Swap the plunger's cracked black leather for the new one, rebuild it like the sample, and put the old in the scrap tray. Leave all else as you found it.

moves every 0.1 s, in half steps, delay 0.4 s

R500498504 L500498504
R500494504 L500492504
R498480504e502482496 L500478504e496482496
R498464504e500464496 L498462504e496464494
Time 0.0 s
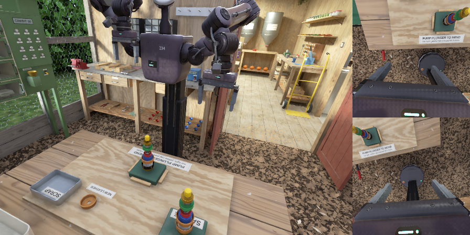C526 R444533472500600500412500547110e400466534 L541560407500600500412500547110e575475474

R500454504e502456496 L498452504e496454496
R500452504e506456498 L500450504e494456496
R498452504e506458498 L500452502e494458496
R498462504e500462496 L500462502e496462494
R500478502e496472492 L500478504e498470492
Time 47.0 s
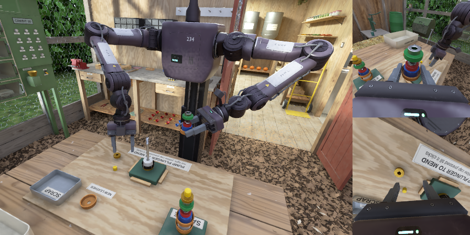C526 R452616406503597477599500513063e413507471 L512576388410534472470500595048e634512430

R559482479464498495500e500518496
R557482479466498495500e504518492
R544484485472500495500e504518494
R528490493482500498500
R514494496490500498500
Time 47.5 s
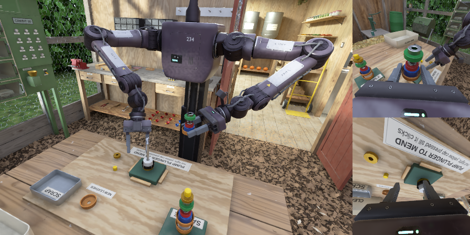C526 R469611399507583445599500513063e411510473 L513576387410534472470500595048e634511431

R508496498
R504498502498500500500
hold
R500500502
hold
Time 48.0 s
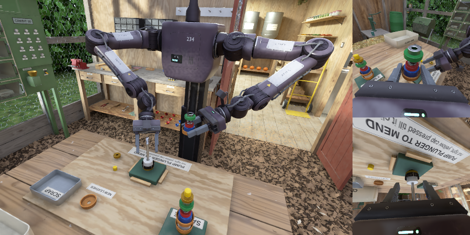C526 R478608396509571430599500513063e412514472 L513576387410534472470500595048e634511431

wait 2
R502506494
R502514486
R505524476
R507530470
R505526472
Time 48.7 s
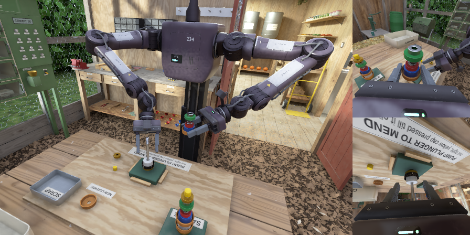C526 R478609396509571430599500513063e413514471 L513576387410534472470500595048e634511431

R504518482
R502508492
R500502500498500500500
hold
R500498504500500500479
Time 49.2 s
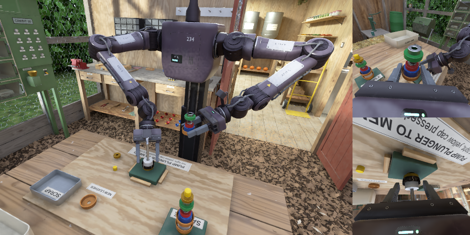C526 R479615388509571430599500513063e417519467 L513576387410534472470500595048e634511431

R500498502
hold
hold
hold
hold
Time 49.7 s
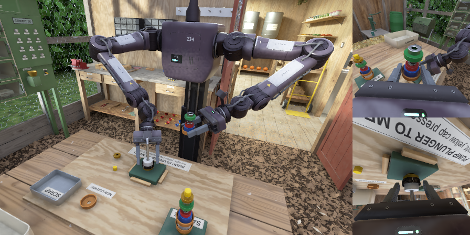C526 R480616388509571430599500513063e418520467 L513576387410534472470500595048e634511431

hold
R500488502
R500476502500500500490
R500454502
R500434502
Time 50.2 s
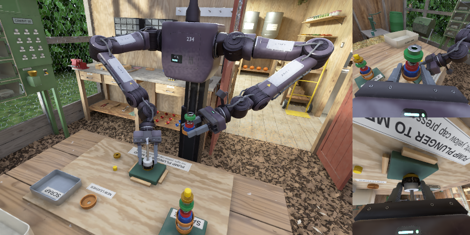C526 R479616388509571430599500513049e418520467 L513576387410534472470500595048e634511431

R500424502e484458510
R500420502e488454508
R500418502e490456512
R500418502e492456512
R500418502
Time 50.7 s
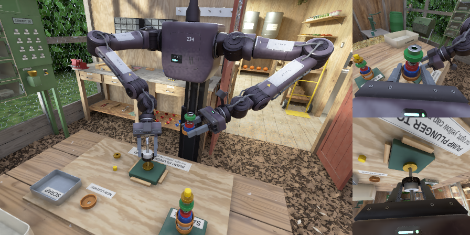C526 R479605388510571430599500513049e415515468 L513576387410534472470500595048e634511431

R498420500
R478440493500504500500
R452466485500510500500
R429496474500516500500
R417520470500518500500
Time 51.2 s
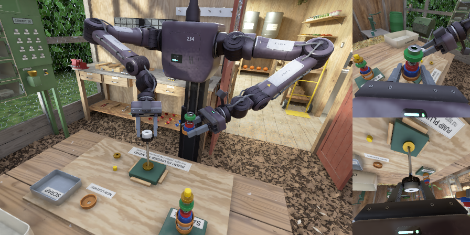C526 R479580388509571430599500513049e412501473 L513576387410534472470500595048e634511431

R411532470498518500500
R411534470498518500500
R415540472500518500500e496520502
R423548474500516500500e500522496
R438562479498514500500e502534490
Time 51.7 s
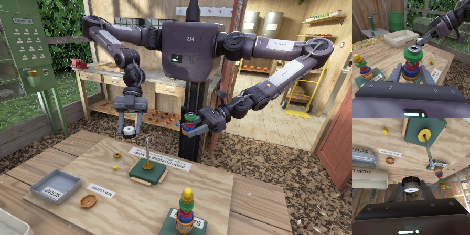C526 R462579381501571429600500501049e409500477 L513576387410534472470500595048e634511431

R452576485498512502500e510538484
R470588491
R486592498500502500500
R498590502
R502584504
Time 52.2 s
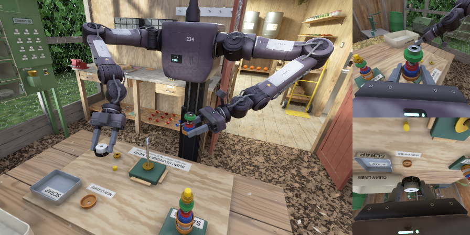C526 R440596373489570430599500485049e409509476 L513576387410534472470500595048e634511431

R502568502
R502550502
R502532502
R502522504500500500510
R500510502500500500509
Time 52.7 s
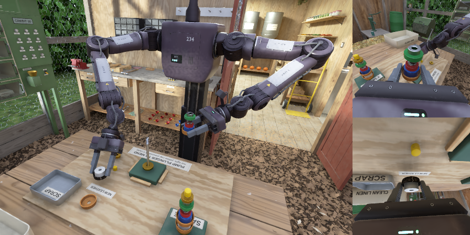C526 R438619373489571430599500484049e412521473 L513576387410534472470500595048e634511431

hold
hold
hold
R502492502
R502484502
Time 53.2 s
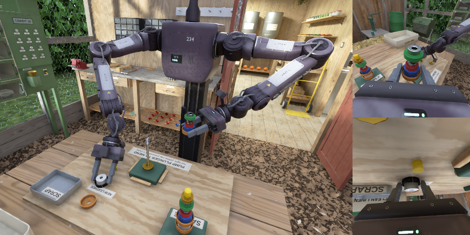C526 R438626372489571430599500484058e415526471 L513576387410534472470500595048e634511431

R500480502
R500482502
hold
hold
R502498502500500500473
hold
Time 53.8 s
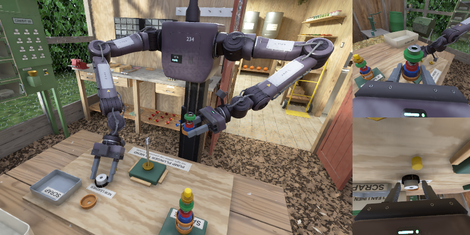C526 R438623373489571430599500484058e414525472 L513576387410534472470500595048e634511431

hold
hold
hold
hold
R500498502
R500490502
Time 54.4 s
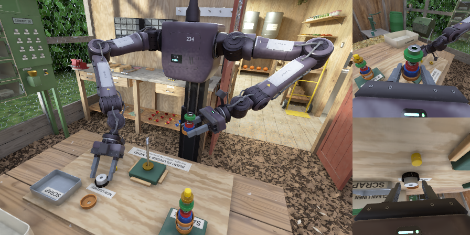C526 R438622373489571430599500484051e414524472 L513576387410534472470500595048e634511431

R500480500500500500496
R500464496
R498454488e498474496
R497464470e510482484
R497482456e523500475
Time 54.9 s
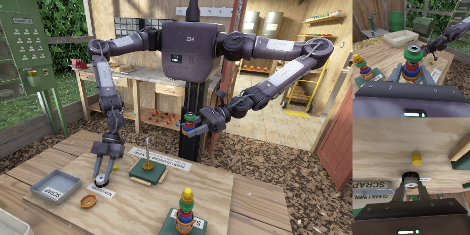C526 R438621373489571430599500484034e413524472 L513576387410534472470500595048e634511431

R497494464e523506477
R498498480
R500498492
R500498498
hold
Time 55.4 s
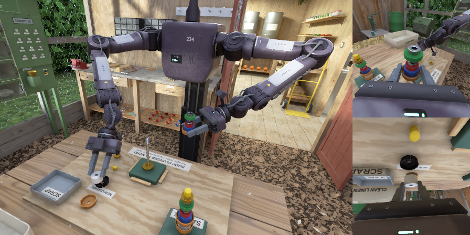C526 R437613366489571430599500484034e415520470 L513576387410534472470500595048e634511431

hold
hold
R500498496
R498498488
R497500474
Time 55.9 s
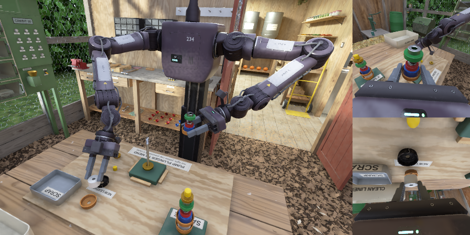C526 R437613363489571430599500484034e417520468 L513576387410534472470500595048e634511431

R493502462
R493510460498502500500
R495520464
R498526480
R500528496
R500524502
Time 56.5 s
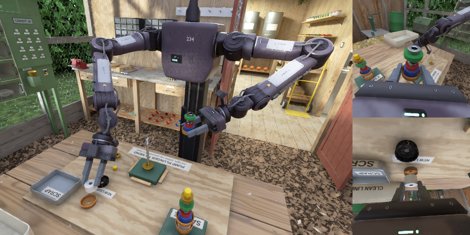C526 R436614357489571430599500484034e421522465 L513576387410534472470500595048e634511431

R500518502500500500526
R500510504
hold
hold
hold
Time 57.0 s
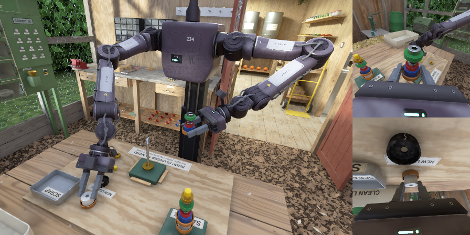C526 R435621351488570430599500483034e427529461 L513576387410534472470500595048e634511431

hold
hold
R500504500
R500512498
R500516498
R502514498
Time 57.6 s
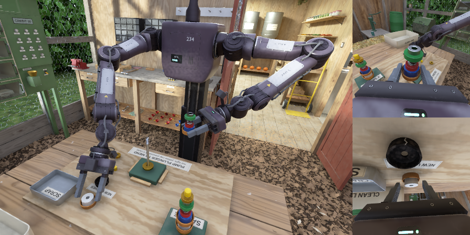C526 R435622351488571430599500483060e428530461 L513576387410534472470500595048e634511431

hold
R500500502
R498498504500500502484
hold
R500498502
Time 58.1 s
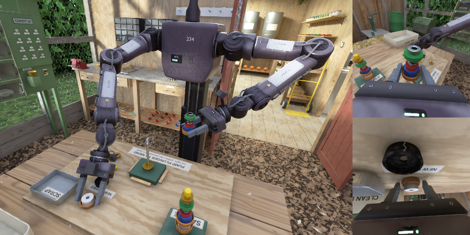C526 R435626350488571430599500483060e430532460 L513576387410534472470500595048e634511431

hold
hold
hold
hold
R502492502500500500495
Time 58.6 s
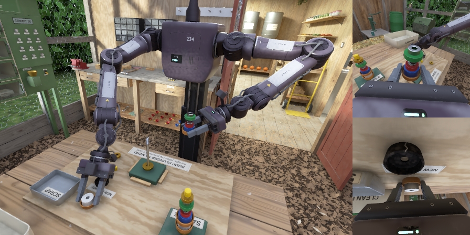C526 R435626350488570430599500483048e431533460 L513576387410534472470500595048e634511431

R502482502
R500464502
R500450502
R500432502
R500418504
R506410508500498498500
R516406512500494498500e472438515
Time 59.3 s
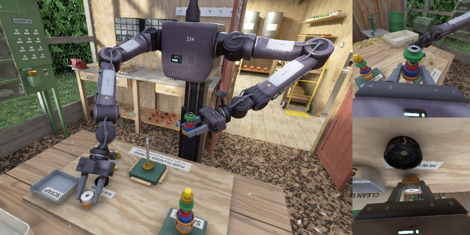C526 R435621351488571430599501483048e427528461 L513576387410534472470500595048e634511431

R531412525500490500500
R547422539500486500500
R559438549500484500500
R567450556500482500500
R573458560500480500500
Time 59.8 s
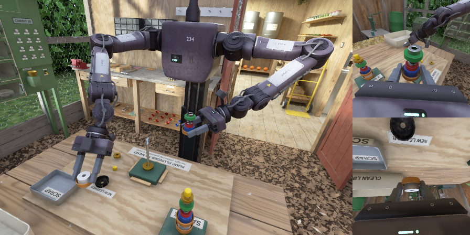C526 R437600352490570430599500485048e420515464 L513576387410534472470500595048e634511431

R573462562500478500500e485468522
R574470564500482500500
R574480564500486500500
R573492560500490500500
R567502556
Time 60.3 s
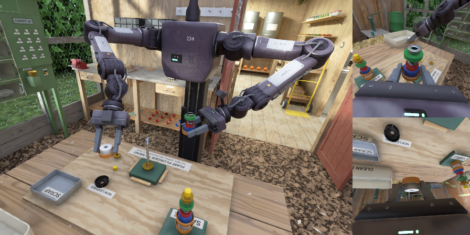C526 R453583365501570429600500501048e412504472 L513576387410534472470500595048e634510431

R553508547
R541508537500498500500
R527506525
R516504516
R508502510
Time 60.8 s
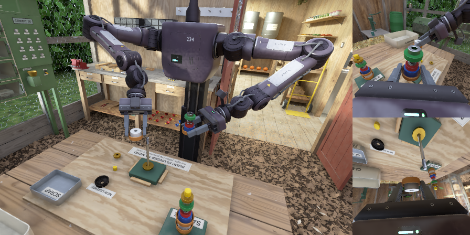C526 R473579382509570429599500512048e411500474 L513576387410534472470500595048e634511431

hold
hold
R500502500
R500506500
R500512502
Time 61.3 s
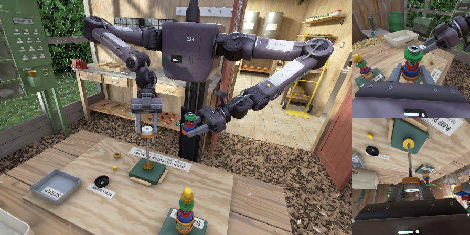C526 R479581388509570429599500513048e412501473 L513576387410534472470500595048e634511431

R500516502e504502494
R500518502
R500520502
R500526502
R498534502
